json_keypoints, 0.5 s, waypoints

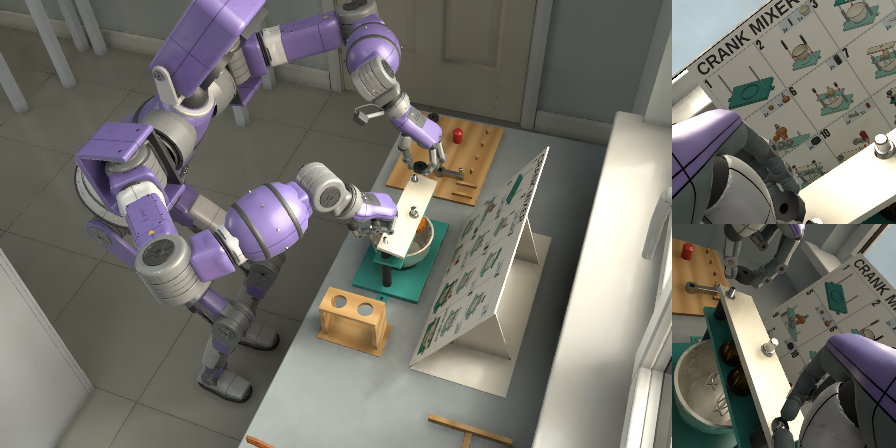R 554 -103 184, -1 0 -100, 70 71 -1, 3, tips 18 33 106, 19 58 109, 7 45 65, -10 42 58. L 581 97 192, -1 0 -100, -100 0 1, 20, tips 15 -28 124, 24 -62 125, 6 -64 125, -10 -43 56. Base. Camera 930 -969 1287, -31 59 -75, 92 38 -8
{"right": {"points": [554.9, -102.4, 304.1, 545.5, -110.7, 184.2, 561.8, -94.3, 184.1], "thumb": [17.7, 33.3, 106.5], "index": [18.6, 58.0, 108.6], "middle": [6.5, 44.7, 64.6], "ring": [-9.7, 42.3, 57.8]}, "left": {"points": [582.4, 96.7, 312.3, 560.5, 96.7, 192.6, 600.9, 96.7, 192.0], "thumb": [15.0, -27.7, 124.0], "index": [23.5, -62.0, 124.7], "middle": [6.2, -64.3, 125.1], "ring": [-9.8, -43.2, 55.6]}, "base": [0.0, 0.0, 0.000]}

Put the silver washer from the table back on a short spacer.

{"right": {"points": [583.9, -93.8, 294.3, 576.6, -100.9, 174.4, 590.7, -86.8, 174.3], "thumb": [17.7, 34.3, 105.4], "index": [19.4, 53.1, 106.2], "middle": [6.5, 44.7, 65.6], "ring": [-9.7, 41.5, 58.5]}, "left": {"points": [582.3, 96.8, 312.6, 567.8, 96.6, 192.8, 593.4, 96.7, 192.4], "thumb": [16.0, -45.7, 118.7], "index": [22.0, -53.1, 121.7], "middle": [5.7, -54.2, 120.9], "ring": [-9.8, -43.3, 55.6]}}
